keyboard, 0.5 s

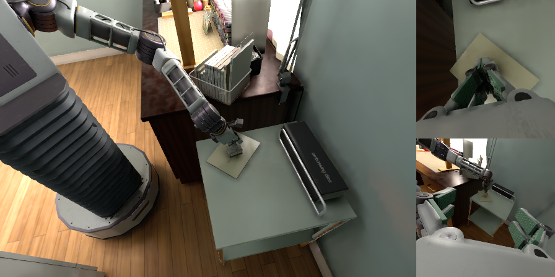R -462 350 118, 74 31 59, 62 4 -79, 112. L 60 679 486, 45 87 17, 34 1 -94, 0. Camera 756, -7 80 60, 100 8 0

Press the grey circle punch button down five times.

R> d1 L> r14 s1
